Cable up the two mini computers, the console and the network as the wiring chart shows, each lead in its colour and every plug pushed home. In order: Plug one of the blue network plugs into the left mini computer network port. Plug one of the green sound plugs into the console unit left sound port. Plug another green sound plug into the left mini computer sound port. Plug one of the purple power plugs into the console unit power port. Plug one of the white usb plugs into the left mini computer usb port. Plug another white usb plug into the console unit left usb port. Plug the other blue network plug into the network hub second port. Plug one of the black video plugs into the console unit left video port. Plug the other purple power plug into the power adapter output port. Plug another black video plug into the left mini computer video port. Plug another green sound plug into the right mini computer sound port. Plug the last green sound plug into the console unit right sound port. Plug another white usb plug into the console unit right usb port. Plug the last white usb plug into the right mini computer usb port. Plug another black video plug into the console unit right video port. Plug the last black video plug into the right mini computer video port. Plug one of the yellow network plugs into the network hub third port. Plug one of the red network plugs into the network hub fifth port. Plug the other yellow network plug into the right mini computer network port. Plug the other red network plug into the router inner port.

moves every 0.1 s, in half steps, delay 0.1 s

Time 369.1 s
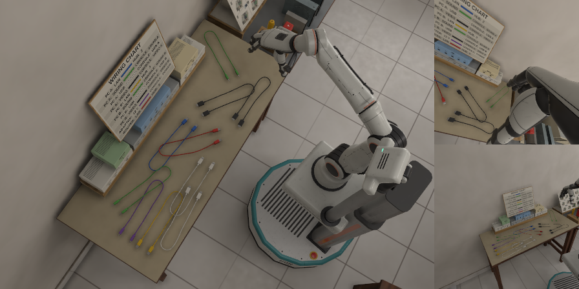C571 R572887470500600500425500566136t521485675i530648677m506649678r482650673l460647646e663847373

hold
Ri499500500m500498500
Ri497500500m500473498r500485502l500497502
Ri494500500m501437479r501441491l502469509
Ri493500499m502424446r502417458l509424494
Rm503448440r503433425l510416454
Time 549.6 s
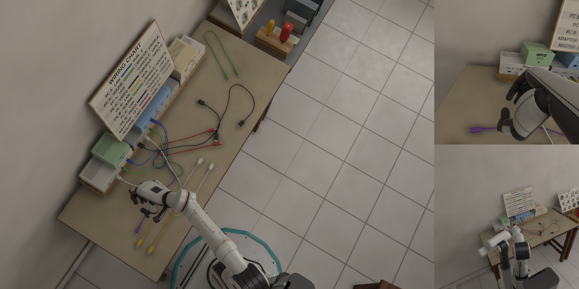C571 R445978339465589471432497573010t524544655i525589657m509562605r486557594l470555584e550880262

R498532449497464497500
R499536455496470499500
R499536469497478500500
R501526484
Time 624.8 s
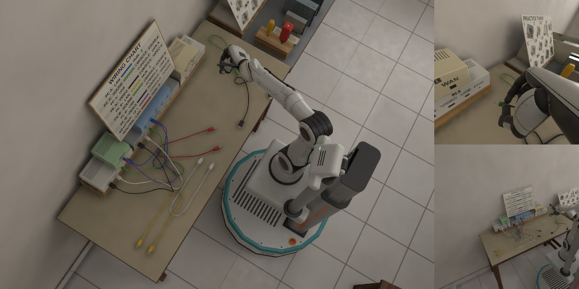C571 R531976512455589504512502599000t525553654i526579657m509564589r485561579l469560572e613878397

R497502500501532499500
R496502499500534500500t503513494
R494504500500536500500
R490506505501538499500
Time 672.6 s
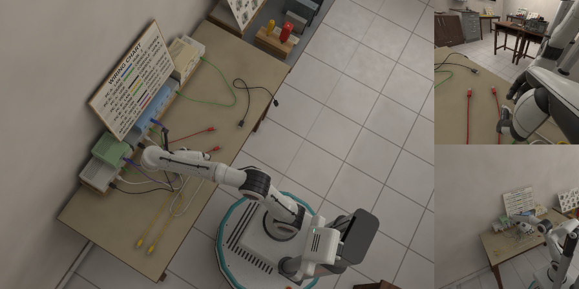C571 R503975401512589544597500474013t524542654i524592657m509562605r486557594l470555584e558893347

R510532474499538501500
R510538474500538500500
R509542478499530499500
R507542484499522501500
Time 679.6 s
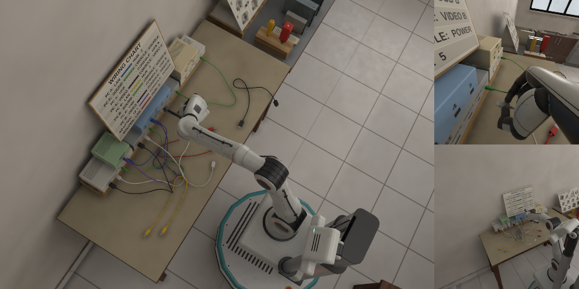C571 R489981459467589530560495580002t525549654i526580657m509564589r486561579l469559572e573887355

hold
hold
Ri501494497
hold
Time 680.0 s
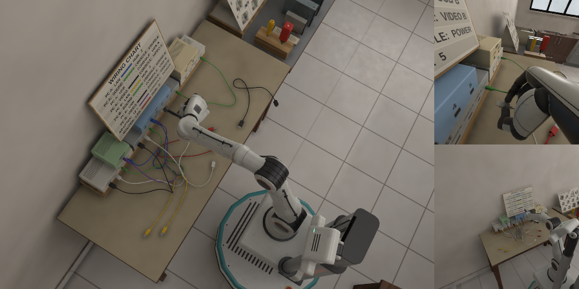C571 R489981459466589531560495580002t525548654i526580657m509564589r486561579l469559572e572888355

hold
hold
hold
R492496506500496500500
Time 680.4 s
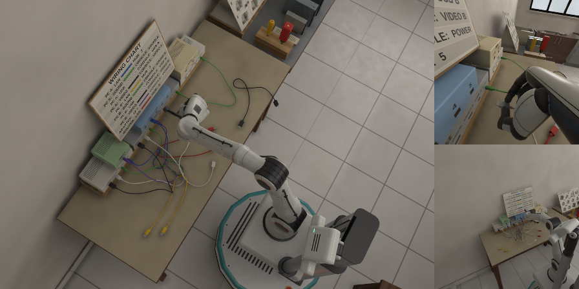C571 R489981459466589531560495580002t525549654i526580657m509564589r486561579l469559572e572888355

R479494513500492500500
R474496516
R472496518500496500500
R475496515500496500500t500508497i501493496
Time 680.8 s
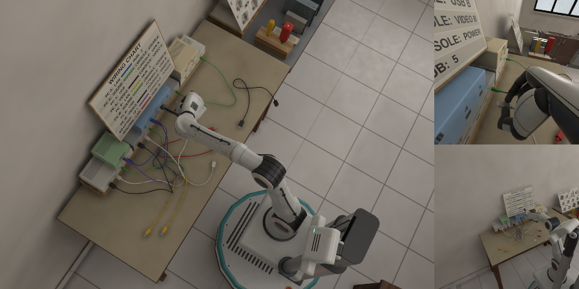C571 R484980462466589529557495582002t525549654i526580657m509564589r486561579l469559572e570889357

R479496513t500509496i502491495
R486498509t500511496i502490495
R492498506t500507498i501494497
hold
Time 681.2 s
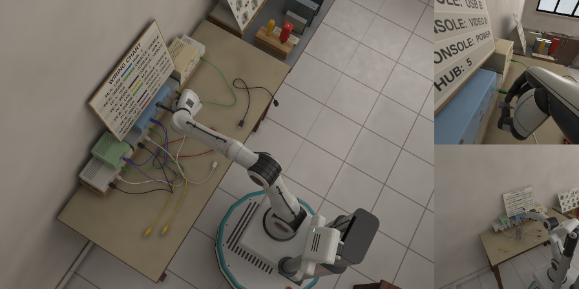C571 R480980465466589528556495583002t524549654i526580657m509564589r486561579l469559572e567891359

R500496500i501493496
hold
hold
hold
hold
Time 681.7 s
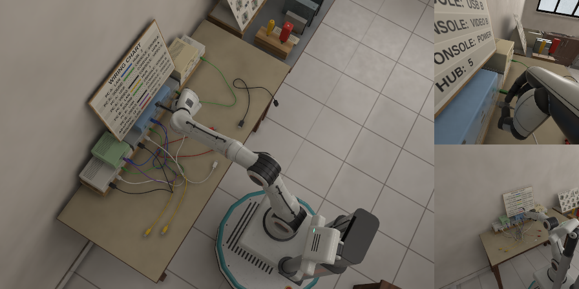C571 R480980465465589529556495583002t524549655i526580657m509564589r486561579l469559572e567892360

hold
R501498499
R499498499
R496498502
R494498503
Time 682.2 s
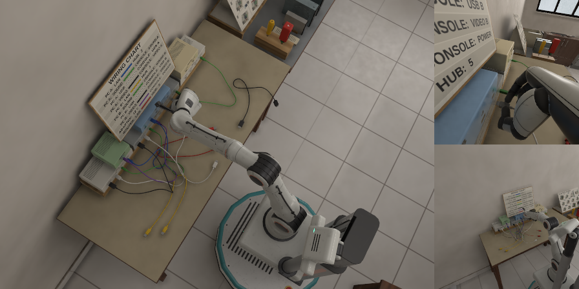C571 R479980465465589529556495583002t524549655i526580657m509564589r486561579l469559572e566892360

R494498503
R496498502
Rt502508496i502492496
Rt502510495i502491495
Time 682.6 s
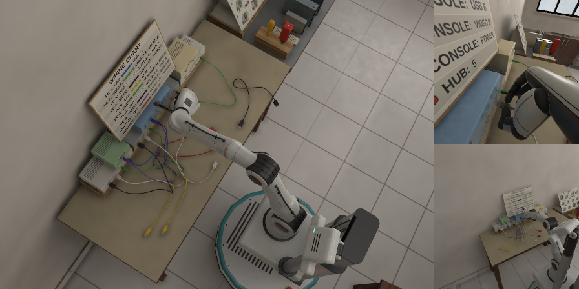C571 R478980466465589529556495583002t523549655i526580657m509564589r486561579l469559572e565892360

Rt503511494i502490494
R499498501t503513494i502488494
Rt503514493i502487493
Rt503515493
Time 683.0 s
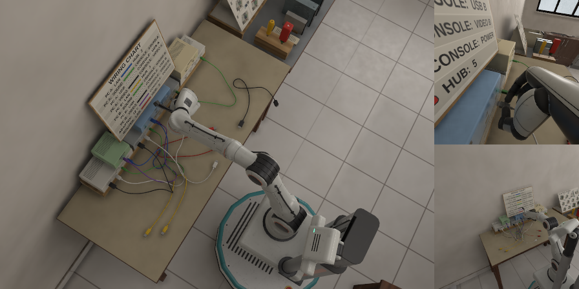C571 R478980466465589529556495583002t523549655i526580657m509564589r486561579l469559572e565893360

R499498501500498500500t504518491i504483490m500500501r499500500
R493498504500496500500t505527485i505475484r500500501
R488498507501496501500t505528483i502473481
R487498505t508529484i499472481
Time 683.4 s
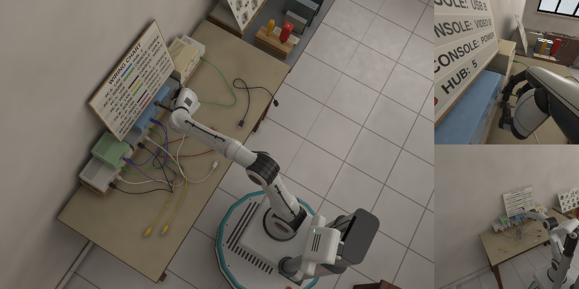C571 R478980466465589528555495583000t522551654i533579657m509564589r486561580l469559572e565893361

R490500505503500500500i504470479r499500499
R490500505506504500500
R489502506506506500500t511529483
R488500507503506500500
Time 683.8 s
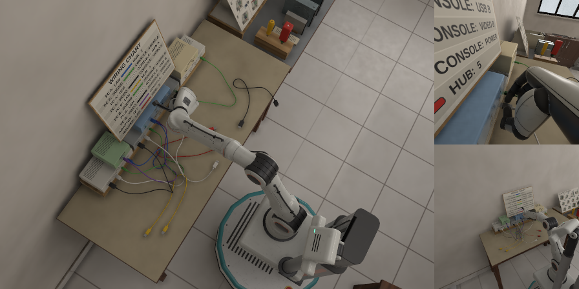C571 R476980467465589531556493583000t519551654i526581658m509564589r485561580l469559572e564894361

R489500506503506500500t509529483m500500499
R488500507503506500500
R488500507503506500500
R488502507503504500500
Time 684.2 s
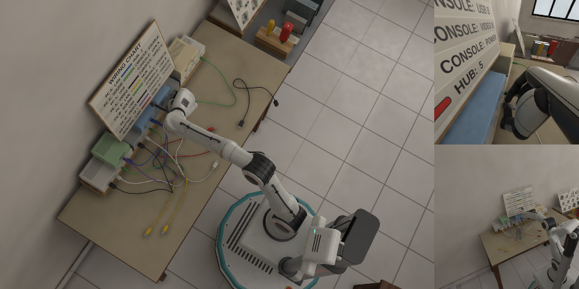C571 R475980468467588534560491580000t519551654i525581658m509564589r485561580l469559572e562895362

R489502509503504500500
R489502509
R489502509
hold
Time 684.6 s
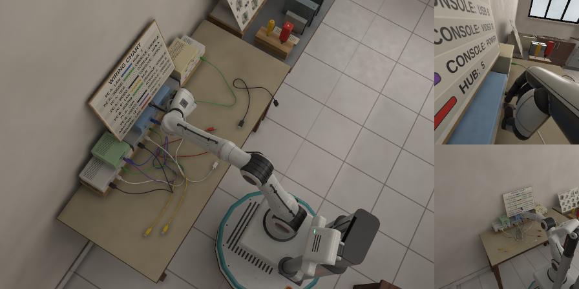C571 R475979468468588537562490578000t517551653i525581659m509564589r485561580l469559572e560896362

hold
R500502503500496500500
R500502506500492500500
R502502504499492499500
R503502503499494499500
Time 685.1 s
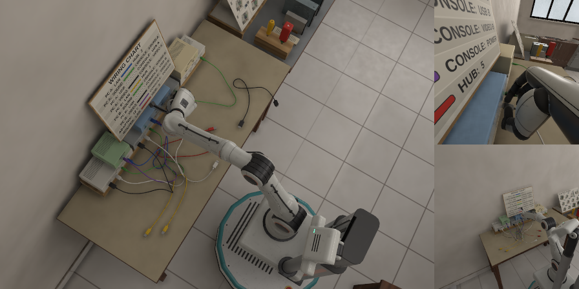C571 R475979468467587536559490580000t517551653i526581659m509564589r485561580l469559572e561895361

hold
R501502501500498500500
hold
hold
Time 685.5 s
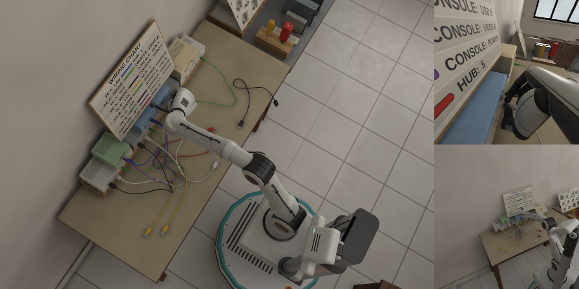C571 R475979468467588534557490582000t518551654i526581659m509564589r485561580l469559572e562894361

R503498500
hold
hold
hold
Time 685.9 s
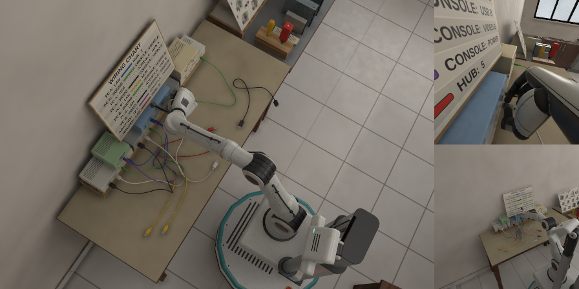C571 R475979468467588534557490582000t518551654i526581659m509564589r485561580l469559572e563894361

R503498500
hold
hold
hold
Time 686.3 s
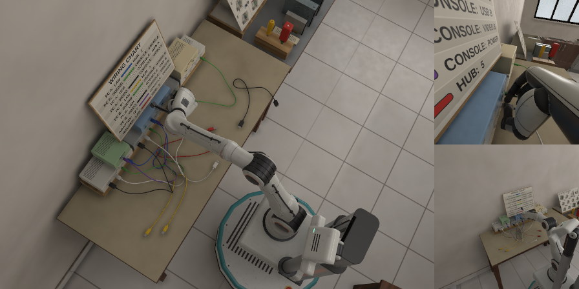C571 R475979468467588534557490582000t519551654i526581659m509564589r485561580l469559572e563894361

Rt509528485i506471479
R501500499t504514493i503485491r501500500l499500500
R501504501t500499500i499500500
R501504501i499501500
Rt500498500i500502500
Rt500497500i500503500r499500500l501500500
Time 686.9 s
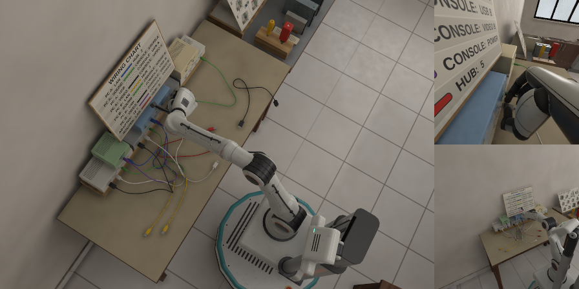C571 R476979468467588534557490582001t518550654i525581659m509564589r486561580l467559572e563894361

Rt500496500i500504500
Rt503493500i499509499m500498507r500498506l502498503
Rt504495501i499507499m500499508r500498505l502496505
Rt504498501i499504499m499501510r500496506l501499506
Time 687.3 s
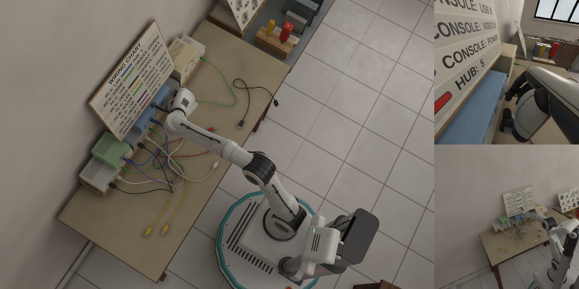C571 R476980468467588534557490582010t520544654i525588658m509562593r486559583l469557574e563894361

Rt503501501i500501499m499500509r500499507l501499504
Ri500500499m500499507r500499506
Rt501501500m500500503r500501505l500500502
Ri500499500m500500502r500500503l500500502
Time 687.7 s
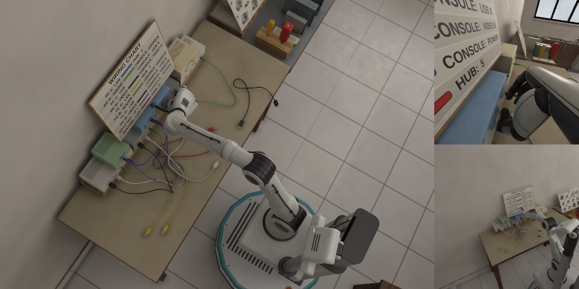C571 R475980468467588534557490582011t524544655i525590657m509562603r486557591l470556579e563894361

R503498497m500500502l500500502
R505502494501502499500i500499500r500500501l501500502
R511506494504504496500r500500501l501500503
R515510492505504494500
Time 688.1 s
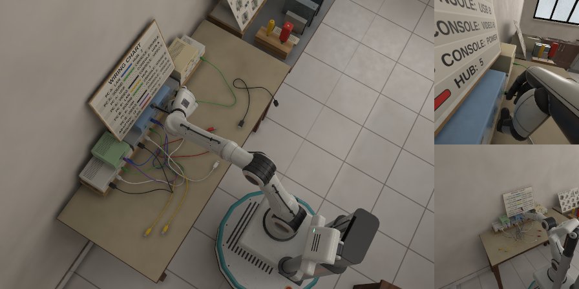C571 R476980467468588535557488581010t524544655i525590657m509562605r486557593l470556582e563894361

R517512491505506494500
R514510494503504494500
R507506498
Ri499500501
